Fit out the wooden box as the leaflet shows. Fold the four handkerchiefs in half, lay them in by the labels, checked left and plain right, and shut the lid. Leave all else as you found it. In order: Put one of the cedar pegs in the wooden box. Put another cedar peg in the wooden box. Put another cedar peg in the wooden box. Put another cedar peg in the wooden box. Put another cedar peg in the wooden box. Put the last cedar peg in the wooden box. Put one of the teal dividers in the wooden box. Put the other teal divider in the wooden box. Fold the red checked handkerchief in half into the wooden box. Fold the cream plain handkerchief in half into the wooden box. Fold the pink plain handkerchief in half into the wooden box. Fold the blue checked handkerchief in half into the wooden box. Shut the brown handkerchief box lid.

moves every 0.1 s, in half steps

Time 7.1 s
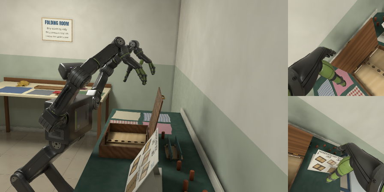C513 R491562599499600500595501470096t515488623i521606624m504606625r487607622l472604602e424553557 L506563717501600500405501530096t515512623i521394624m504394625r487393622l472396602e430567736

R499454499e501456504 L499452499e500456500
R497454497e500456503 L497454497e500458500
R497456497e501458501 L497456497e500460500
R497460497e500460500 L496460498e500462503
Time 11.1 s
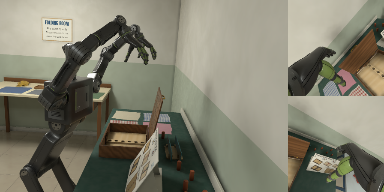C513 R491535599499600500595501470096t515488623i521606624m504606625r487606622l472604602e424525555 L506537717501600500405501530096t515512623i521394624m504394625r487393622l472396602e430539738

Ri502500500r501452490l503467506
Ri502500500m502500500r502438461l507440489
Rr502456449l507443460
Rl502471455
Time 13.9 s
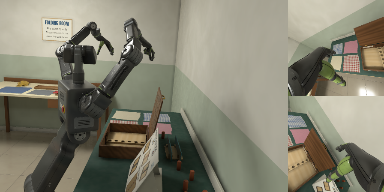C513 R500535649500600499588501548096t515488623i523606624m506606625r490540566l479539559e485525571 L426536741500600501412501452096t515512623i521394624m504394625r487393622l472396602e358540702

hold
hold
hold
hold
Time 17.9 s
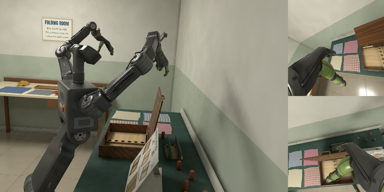C513 R528549653483567572570560461096t515488623i523606624m506606625r490540566l479539559e499534561 L426537741500600501412501452096t515512623i521394624m504394625r487393622l472396602e358540701

R562540479526570542500e524522481
R563544474525572543500e522524480
R563548472524574545500e521524481
R561550467522576546500e521524481
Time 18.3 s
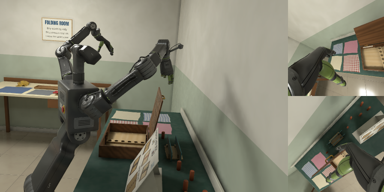C513 R543559650507550586522584450096t515488623i523606624m506606625r490540566l479539559e504539556 L426537741500600501412501452096t515512623i521394624m504394625r487393622l472396602e358540701

R557556463521576548500e521524478
R556560459520578549500e521524478
R551564455518578550500e519526477
R547566454515578551500
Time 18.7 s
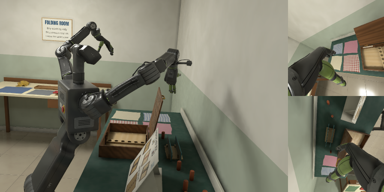C513 R556572641540546579464587467096t515488623i523606624m506606625r490540566l479539559e508544551 L426537742500600501412501452096t515512623i521394624m504394625r487393622l472396602e358540702

R541568451514578549500
R537566450514578549500
R530568448513578551500
R526568450510576551500
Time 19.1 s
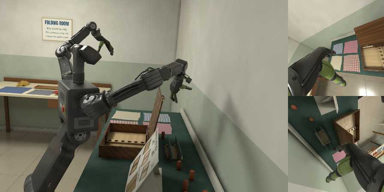C513 R566587630560559554426567508096t515488623i523606624m506606625r490540566l479539559e511550545 L426537741500600501412501452096t515512623i521394624m504394625r487393622l472396602e358540702

R520568450510574551500
R516564452510572548500
R510562454508568546500
R507558457507564545500
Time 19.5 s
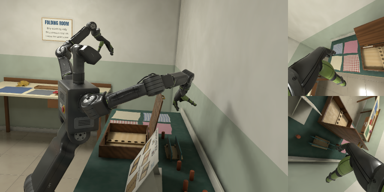C513 R569603619557578526424537553096t515488623i523606624m506606625r490540566l479539559e514556540 L426537741500600501412501452096t515512623i521394624m504394625r487393622l472396602e358540702

R506554459505562544500
R503550462505560541500
R501546465504556540500
R499542469504552537500
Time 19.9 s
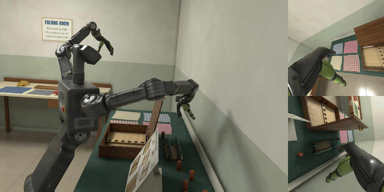C513 R569615611537593507448514584096t515488623i523606624m506606625r490540566l479539559e515561536 L426536741500600501412501452096t515512623i521394624m504394625r487393622l472396602e358540702

R499538472504548534500
R498534476502544530500
R497530477502538527500
R497524480503534523500
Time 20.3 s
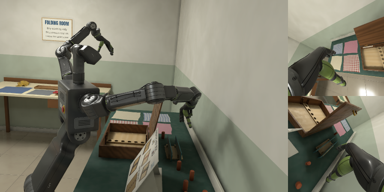C513 R569623605516599500476504597096t515488623i523606624m506606625r490540566l479539559e515564533 L426536741500600501412501452096t515512623i521394624m504394625r487393622l472396602e358540702

R497520483503528520500 L497498497
R500516486500524517500
R500512489500518514500
R498508493502512510500
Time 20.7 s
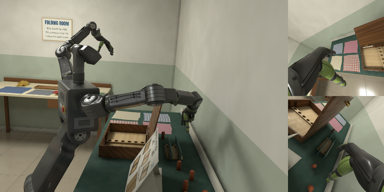C513 R568627603502600500494501600096t515488623i523606624m506606625r490540566l479539559e515565531 L426536741500600501412501452096t515512623i521394624m504394625r487393622l472396602e358540702

R497504494502508504500
hold
hold
R497498497500500500500
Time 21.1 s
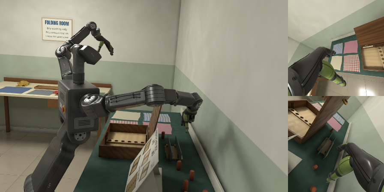C513 R568628602500600500498500600096t515488623i523606624m506606625r490540566l479539559e515565530 L426537741500600501412501452096t515512623i521394624m504394625r487393622l472396602e358540702

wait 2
R500498497
R500502497t500508501i500489501m500492500
R497514497t500512501i500485501m500488500
R494528497t500513501i501487500m500488500e506522494
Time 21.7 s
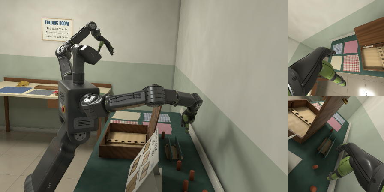C513 R568629602500600500498500600087t515495624i523595626m506599625r490540566l479539559e515566530 L426537741500600501412501452096t515512623i521394624m504394625r487393622l472396602e358540702

R494540497t500512500i501489500m500488500e508536491
R494548497t500513500i500488500m500488500e508540491
R494550497t500513500i500489500m500488500
R493550496t500505500i500495500m500489500
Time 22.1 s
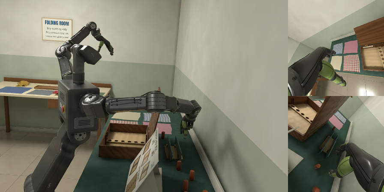C513 R567639602500600500498500600057t515511624i524580625m506584625r490540566l479539559e517573528 L426537741500600501412501452096t515512623i521394624m504394625r487393622l472396602e358540702

R491550497t500504500i500497500m500495500
R493550496t500503500m500497500
R494550497
R494550497t500504500i500497500m500496500r500500499
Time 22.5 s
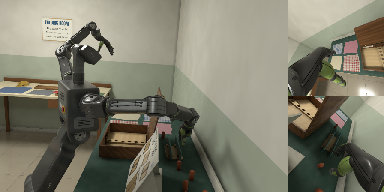C513 R565651602500600500498500600048t515515624i524578625m506578625r490540566l479539559e517578528 L426537741500600501412501452096t515512623i521394624m504394625r487393622l472396602e358540702

R491550497t500501500i500499500m500499500r500501500
R491550497
R494550497i500501500
R494546497
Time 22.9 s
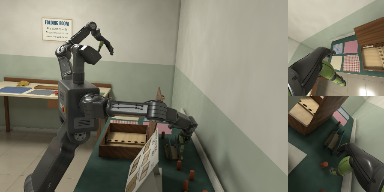C513 R564662601500600500498500600046t515516624i524577625m506577625r490541566l479539559e518584529 L426537741500600501412501452096t515512623i521394624m504394625r487393622l472396602e358540702

R494536497
R496522499
R499508499
hold
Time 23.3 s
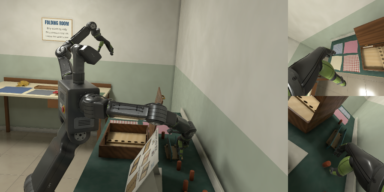C513 R563668601500600500498500600046t515516624i524577625m506577625r490541566l479539559e519587530 L426537741500600501412501452096t515512623i521394624m504394625r487393622l472396602e358540702

hold
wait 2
R497496497
hold
R498498496
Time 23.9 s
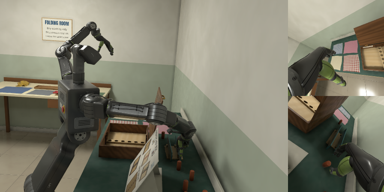C513 R563668601500600500498500600046t515516624i524577625m506577625r490541566l479539559e519587529 L426537741500600501412501452096t515512623i521394624m504394625r487393622l472396602e358540702

hold
hold
R499506499t500503500i500498500m500497500
R499518499t500505500
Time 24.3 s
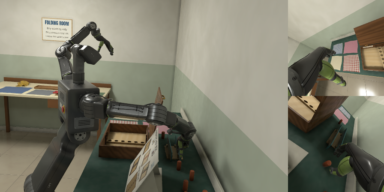C513 R563669601500600500498500600044t515517624i524576625m506576625r490541566l479539559e519587529 L426537741500600501412501452096t515512623i521394624m504394625r487393622l472396602e358540702

R499528499t501515498i499493499m500493498r500500498l500500498
R500532497t500506499i500497499m500497499r500500499l501500500
R500534497t500497500i500501500m500501500r500499500l500500501
R500534497i501503501
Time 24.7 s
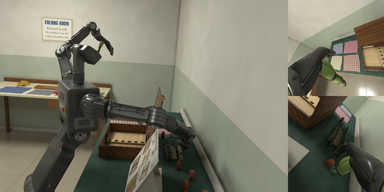C513 R563676601500600500498500600036t515523624i524574625m506573625r490540566l479539559e519591531 L426537741500600501412501452096t515512623i521394624m504394625r487393622l472396602e358540702

R500534497r500500501
R500534497
R500528497
R499518499
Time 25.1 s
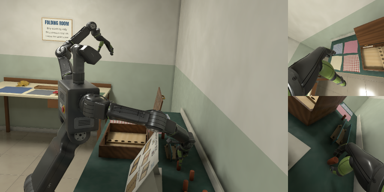C513 R564683600500600500498500600040t515519624i524575626m506574625r490540566l478539560e519596533 L426537741500600501412501452096t515512623i521394624m504394625r487393622l472396602e358540702

hold
R497500497
hold
hold
Rt500505500i500494499m500496500
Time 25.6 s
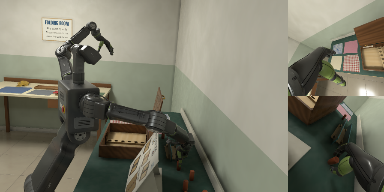C513 R563684600500600500498500600040t515520624i524575626m506574625r490540566l478539560e519597533 L426536741500600501412501452096t515512623i521394624m504394625r487393622l472396602e358540702

hold
Rt500505500i500495500m500496500
Rt500504500i500496500m500496500
Rt500503500i500496500m500496500
